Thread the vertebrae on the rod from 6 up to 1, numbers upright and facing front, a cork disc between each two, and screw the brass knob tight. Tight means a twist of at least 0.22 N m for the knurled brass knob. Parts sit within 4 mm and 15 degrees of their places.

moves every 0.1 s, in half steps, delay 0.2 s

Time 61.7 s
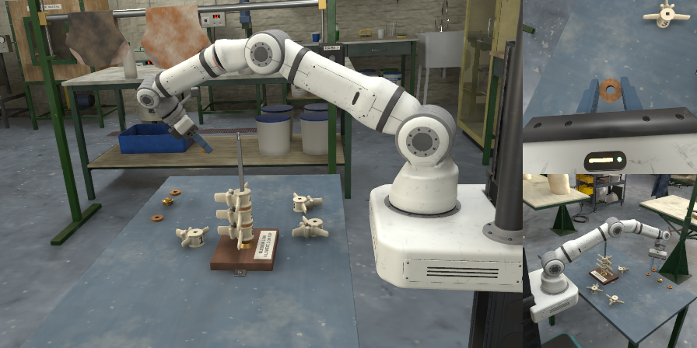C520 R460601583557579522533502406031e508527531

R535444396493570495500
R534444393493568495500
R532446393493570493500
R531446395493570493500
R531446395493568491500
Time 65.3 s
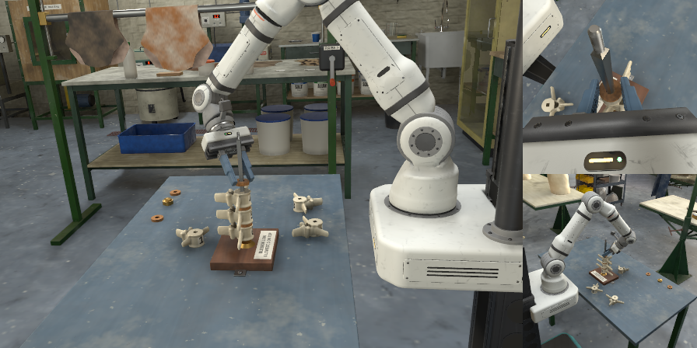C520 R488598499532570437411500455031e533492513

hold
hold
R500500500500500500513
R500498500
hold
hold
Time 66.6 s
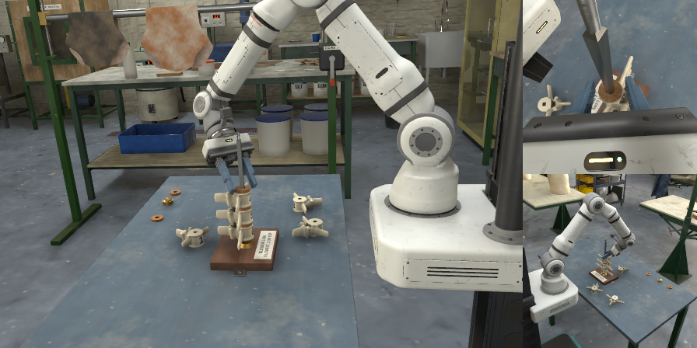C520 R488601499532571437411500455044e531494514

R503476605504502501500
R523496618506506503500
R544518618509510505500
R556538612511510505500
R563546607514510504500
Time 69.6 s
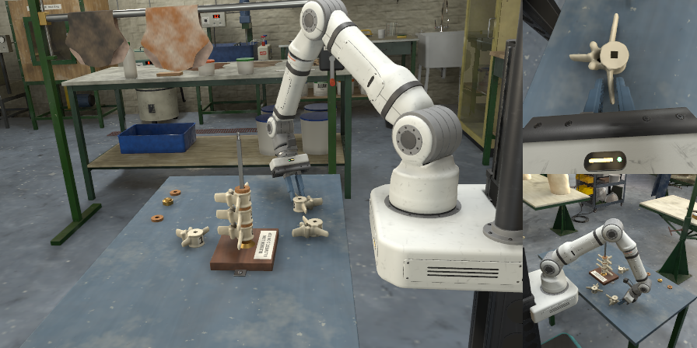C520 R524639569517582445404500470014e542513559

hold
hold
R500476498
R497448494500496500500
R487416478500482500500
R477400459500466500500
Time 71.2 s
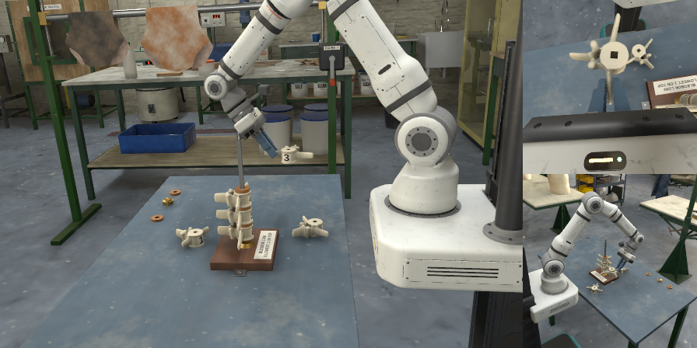C520 R508597546556582489481500402010e539490519

R456440450498422500500
R454440448500422500500
R454440446500424500500
R455442444500424500500
R453444440500422500500
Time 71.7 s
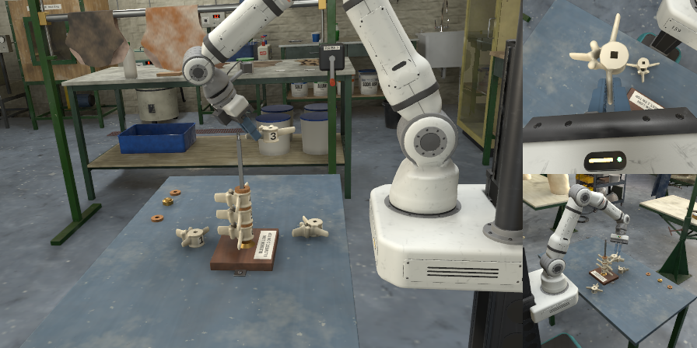C520 R495579532548582533556500417010e545483502

R454446434500422500500
R455450428498422500500
R456456420498426500500
R462466402498438502500
R470476389500450502500
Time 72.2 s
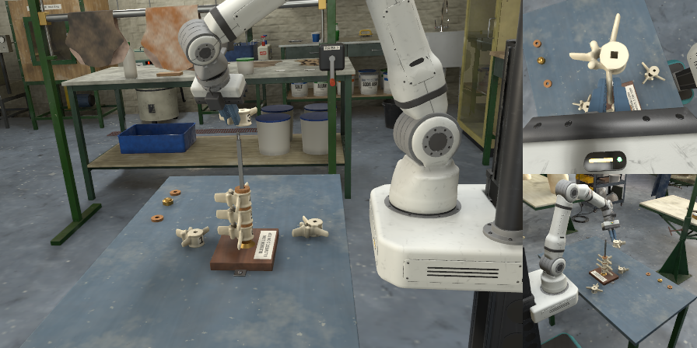C520 R484566516519581555595500468010e557478491

R485492409500470500500
R497504443500488500500
R501508476
hold
hold
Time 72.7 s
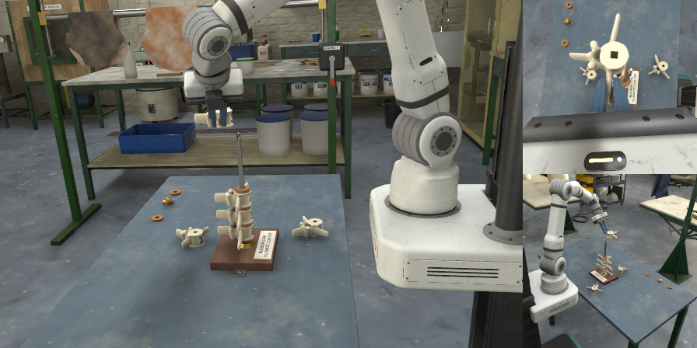C520 R477561493497581558600500506010e562477485

hold
R500500500
hold
R510500499
R521500497
R529502496500500502500
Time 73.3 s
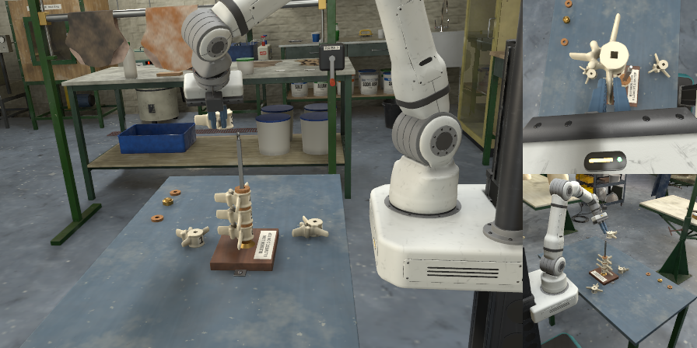C520 R478561492497582558600500505010e561477485

R529504496
R523506497
R516508498
R508512499
R502516500
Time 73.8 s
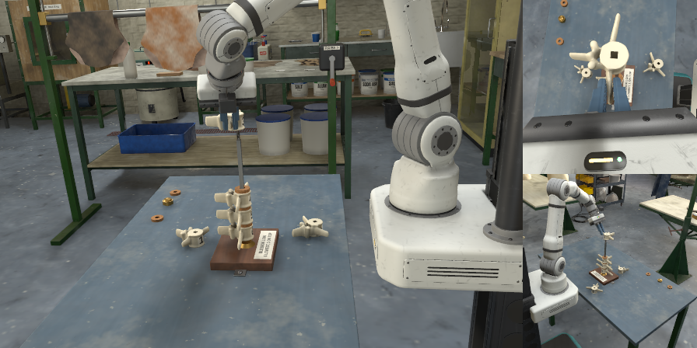C520 R484562491496582558600501505010e566476486

R500520500
R500522500
R500524500
R500532500
R500556500
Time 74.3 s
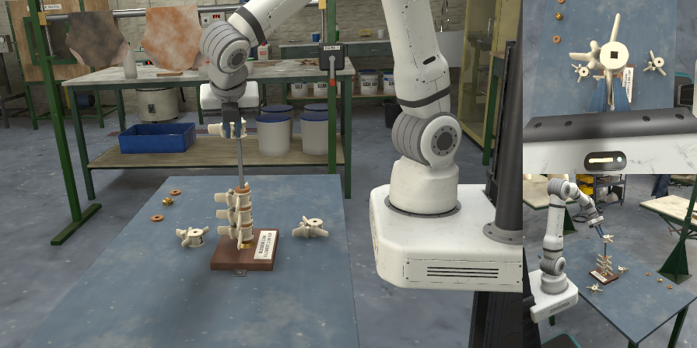C520 R485567491496582558600501505010e565476485

R500580500
R500594500
R500594500
R502576500
R502554500
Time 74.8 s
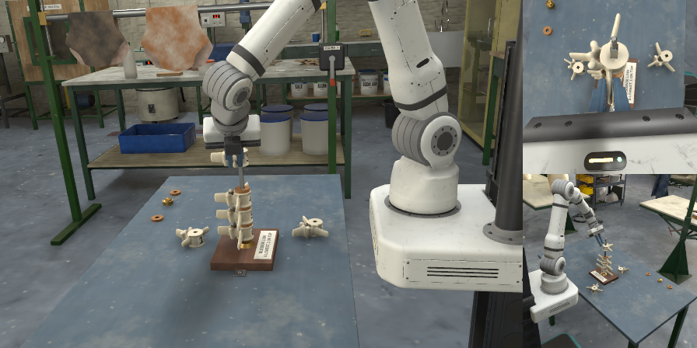C520 R485586491496581558600501505010e557479482

R500534500
R500522500
R500510500
hold
hold
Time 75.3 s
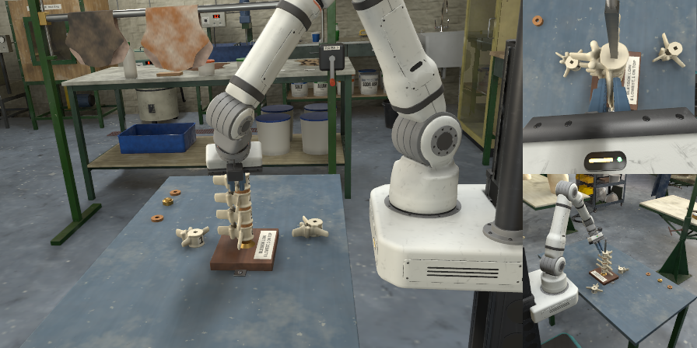C520 R485597491496582558600501505010e549483479

R500500500498500500513
hold
hold
hold
hold
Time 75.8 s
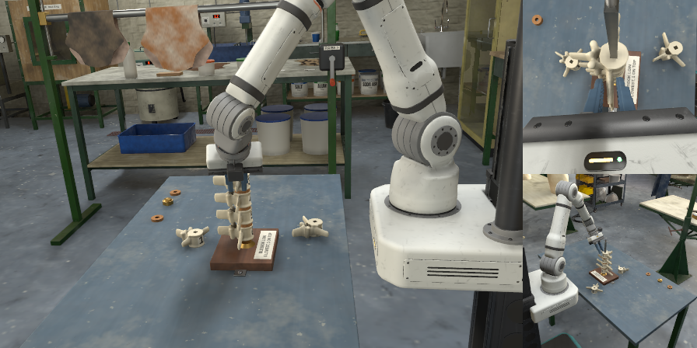C520 R485597491496582557600501505022e549483479

hold
R501478490
R494456481502500500530
R466438486
R429436501502498500500
R403460534504496501500
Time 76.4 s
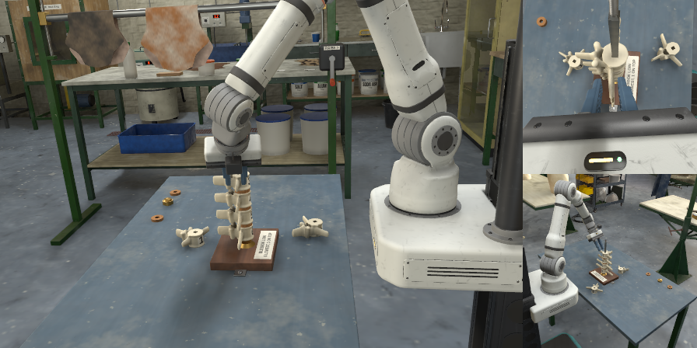C520 R484593489496582558600501505023e551482479

R395492561508494499500
R399520580512492500500
R406538587512490502500
R416548592512490502500
R422554593512490502500
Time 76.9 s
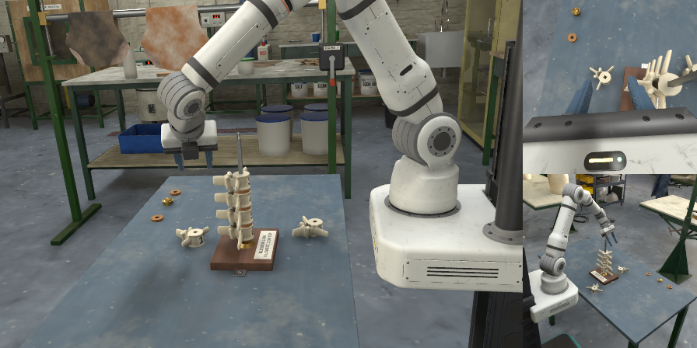C520 R459587502494578562600500510053e540487481

R424562593512490503500
R428566592510492503500
R434570592508494501500
R438572591
R442576589502496502500
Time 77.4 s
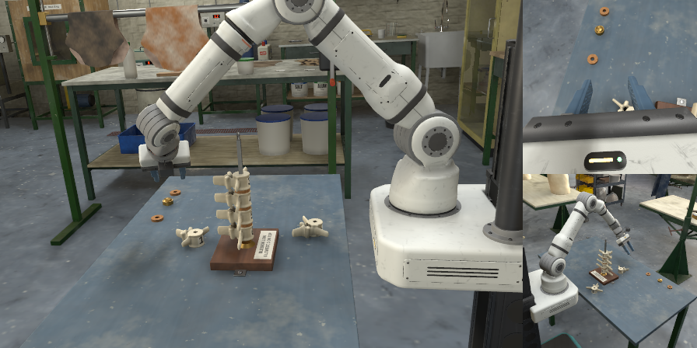C520 R439602526489572569599500517053e521500488

R444580590
R449584588
R453582583
R468566560
R483544536
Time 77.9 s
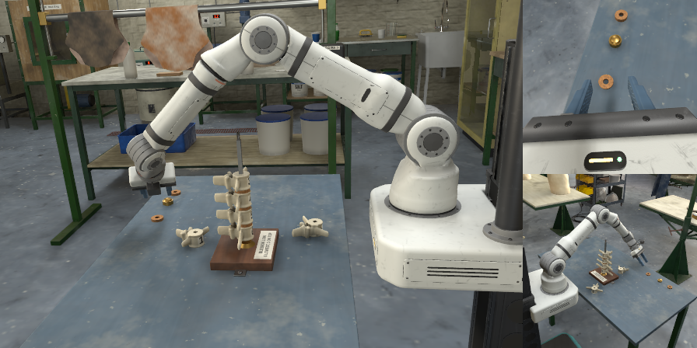C520 R425622549487571569598500518053e505519500

R492520515
R498508504500500500500
hold
hold
R500518498
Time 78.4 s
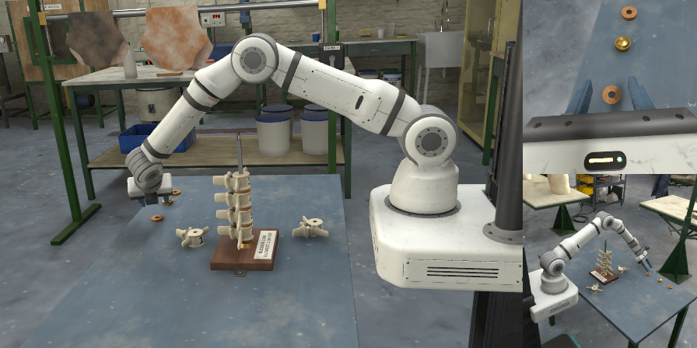C520 R421630556487571570598500518053e500529505

R502536498
R502546498
R500538500500500500490
R500528500
R500516500
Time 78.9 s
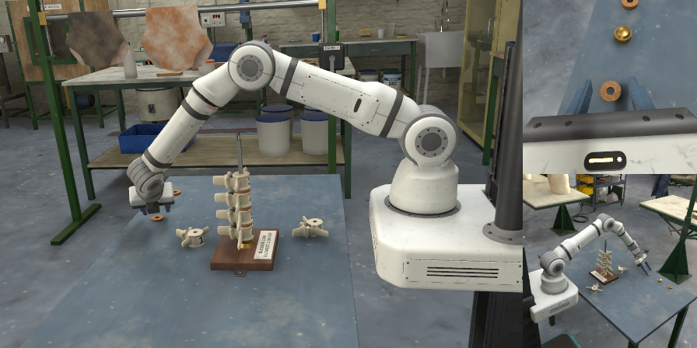C520 R421637556487571569598500518053e498533505

hold
hold
R500500500500500500460
R500500500500500500460
R500500500500500500466
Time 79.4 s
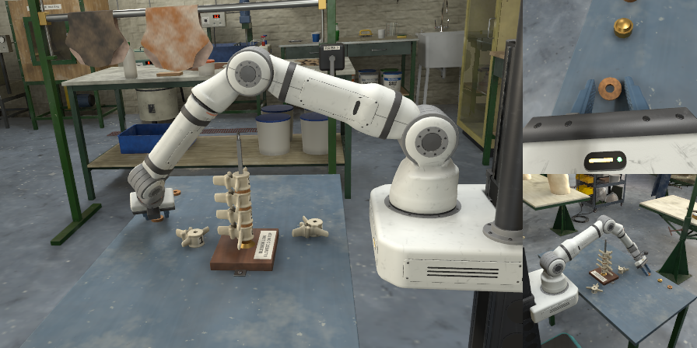C520 R421640556487571569598500518043e497536506

hold
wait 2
R502478500
R504452499500504500500
R517418492498518502500
R534402486496538503500
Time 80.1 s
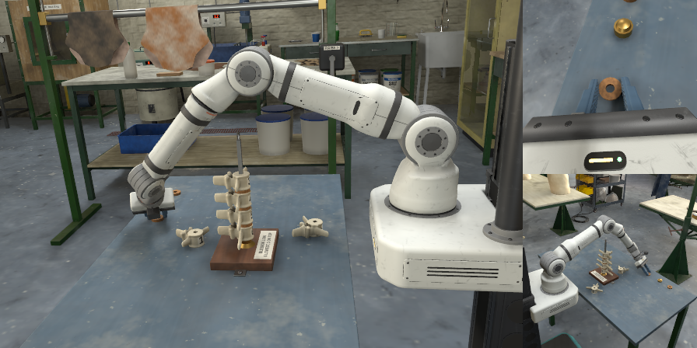C520 R421639556487571569598500518033e497535506

R547406478496556503500
R556424473494568503500
R559438467494576503500
R559442465494578503500
R559446463494578501500
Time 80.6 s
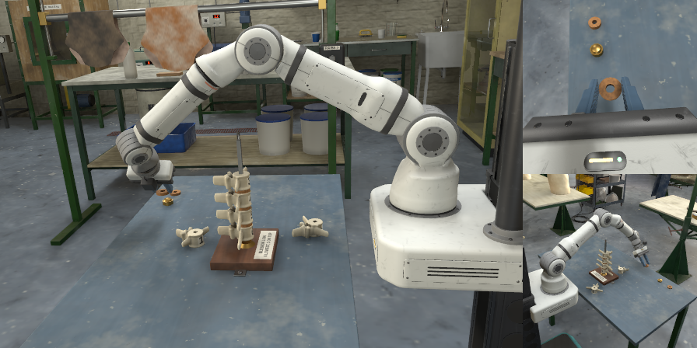C520 R430618552510573567598503482033e502524503

R559448463494580501500
R557448461494580499500
R556448459494580499500
R556448457494578499500
R554446456494578497500
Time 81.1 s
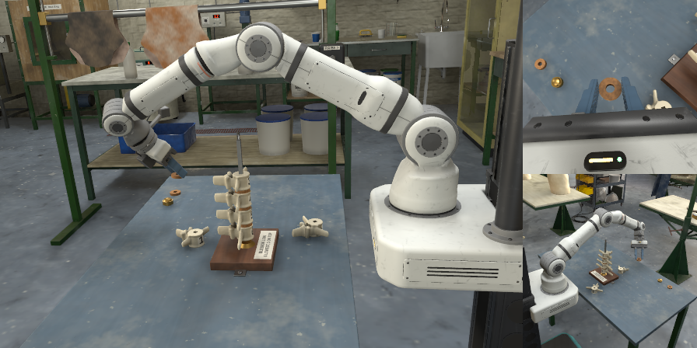C520 R444605543545577545568503427033e503523505

R552446456495580495500
R550448456497580496500
R550448456497578496500
R548446454497578494500
R546446455495580493500
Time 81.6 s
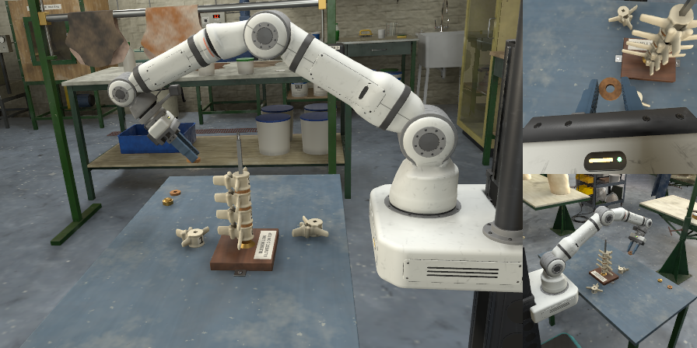C520 R457591532563578502505498400033e508516512

R544446455495578493500
R544444455497578492500
R546444453497574492500
R553440450497566492500
R559436447497552494500
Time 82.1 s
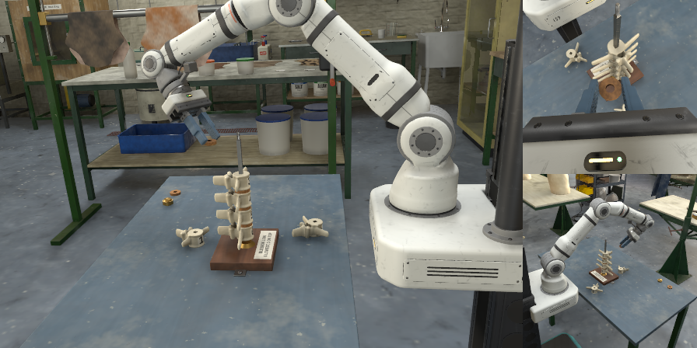C520 R471576519549574454434497425033e524500516

R552450456499532496500
R536472470
R516492488500502498500
hold
hold
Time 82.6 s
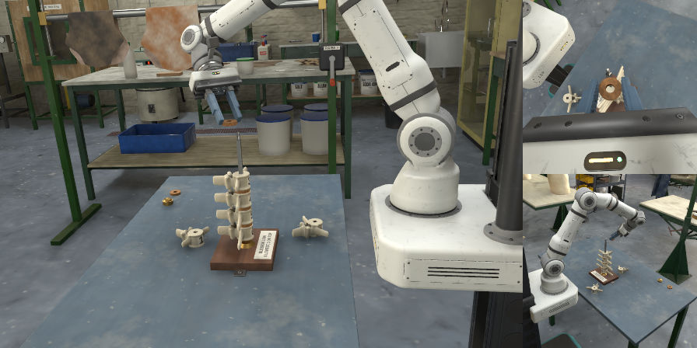C520 R483563507531571437410499456033e544485512

hold
R505500491
R511500479
R516502470
R516506470
